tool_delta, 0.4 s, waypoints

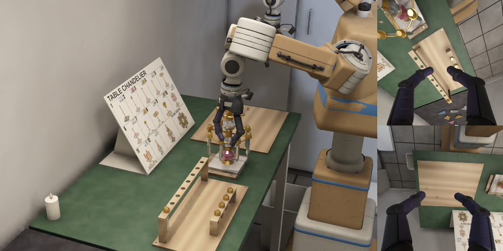R 308 670 1862, 0 100 0, -36 0 -93, 60, tips 0 -39 146, 0 38 147. L 115 732 1347, -4 100 -4, 66 0 -75, 27, tips 0 22 146, 0 -21 147. Base. Camera 934, 0 45 89, 100 0 0

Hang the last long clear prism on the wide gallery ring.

R500501500500500500501t500499500i500500500 L361518548499499479501t500500500i500501500 B500500500
